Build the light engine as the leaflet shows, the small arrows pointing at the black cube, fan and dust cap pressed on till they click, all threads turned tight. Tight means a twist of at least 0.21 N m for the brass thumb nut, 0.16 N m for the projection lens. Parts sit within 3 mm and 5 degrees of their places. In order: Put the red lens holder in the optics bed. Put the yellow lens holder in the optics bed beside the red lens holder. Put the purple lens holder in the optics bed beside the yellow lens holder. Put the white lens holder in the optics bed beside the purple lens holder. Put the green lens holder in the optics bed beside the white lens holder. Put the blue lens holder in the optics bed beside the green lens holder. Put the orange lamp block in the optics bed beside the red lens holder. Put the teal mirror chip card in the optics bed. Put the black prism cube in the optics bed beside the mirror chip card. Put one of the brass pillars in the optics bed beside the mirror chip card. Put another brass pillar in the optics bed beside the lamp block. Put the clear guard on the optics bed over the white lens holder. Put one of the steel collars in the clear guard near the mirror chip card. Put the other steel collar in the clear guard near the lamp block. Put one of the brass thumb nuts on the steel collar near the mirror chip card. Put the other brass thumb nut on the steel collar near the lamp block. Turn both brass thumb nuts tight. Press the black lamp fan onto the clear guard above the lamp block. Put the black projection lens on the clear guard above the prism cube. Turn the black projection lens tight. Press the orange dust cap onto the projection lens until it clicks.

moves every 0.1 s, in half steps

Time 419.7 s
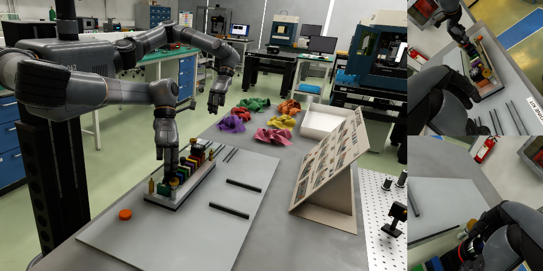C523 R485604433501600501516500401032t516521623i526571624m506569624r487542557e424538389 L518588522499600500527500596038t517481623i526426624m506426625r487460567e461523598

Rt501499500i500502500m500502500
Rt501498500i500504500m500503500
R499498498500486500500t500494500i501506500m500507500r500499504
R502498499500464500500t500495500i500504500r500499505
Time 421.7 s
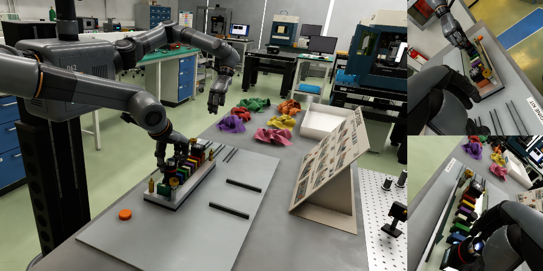C523 R485603433501600500560500580045t517516623i526577624m506578625r487540567e397530374 L518588522499600500527500596038t517481623i526426624m506426625r487460567e461523598

R500500500500412500500i500496500m500495500
R502498504500424500500t500504500i500496500m500495500
R499500503501444502500t500503500i500496500m500495500
R498500501501470502500t500503500i500496500m500495500
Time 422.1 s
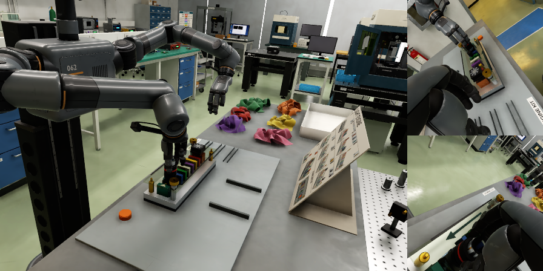C523 R485603433501600500507500600034t517521623i526572624m506571625r487540567e406538377 L518588522499600500527500596038t517481623i526426624m506426625r487460567e461523598

Rt500499500i500496500m500495500
R499500498t500506499i500498500m500498499
Rt501517496i500494498m500494497r500500497
R499500498498506501500t502526493i499490497m500490495
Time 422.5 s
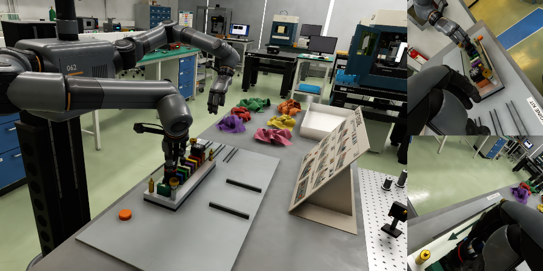C523 R485603433500600501499499600032t517521623i526570625m506569625r487540567e408539377 L518588522499600500527500596038t517481623i526426624m506426625r487460567e461523598

R499500498498528501500t502525493i499489497m500489496r500500497e480484492
R499500498499552498500t502525493i499488497m500487496r500500497
R499500498499574498500r500500497e447464484
R499502498500586500500r500500497
